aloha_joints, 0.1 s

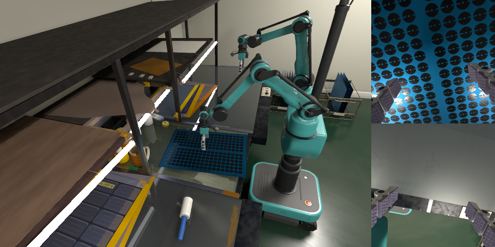R joints 24 14 113 0 90 -24, 478 -380 313, 0 0 -100, 0 -100 0, 116. L joints 12 52 142 0 90 -5, 602 301 57, 0 0 -100, 12 -99 0, 116. Torso joints 186. Camera 267 1329 1013, 34 -74 -58, -93 -35 -9
[0.213, 0.905, 2.474, 0.002, 1.564, -0.095, 1.00, 0.425, 0.247, 1.966, -0.001, 1.569, -0.425, 1.00, 0.186]

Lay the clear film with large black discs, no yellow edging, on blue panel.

[0.213, 0.761, 2.334, 0.001, 1.563, -0.095, 1.00, 0.425, 0.247, 1.966, -0.001, 1.569, -0.425, 1.00, 0.186]
